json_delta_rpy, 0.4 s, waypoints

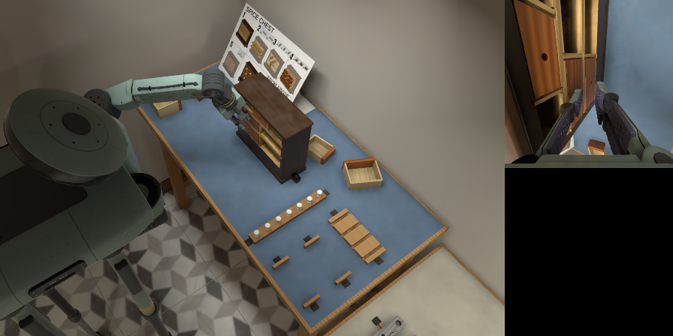R 676 143 171, 41 0 -91, -91 0 -41, 22. Base. Camera 98 -714 1339, 34 47 -82, 81 -59 0

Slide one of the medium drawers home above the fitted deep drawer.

{"arm": {"position": {"x": 7.5, "y": 0.0, "z": -0.1}, "rotation": {"roll": 0.1, "pitch": -0.2, "yaw": 0.0}, "grip": 0.17}}
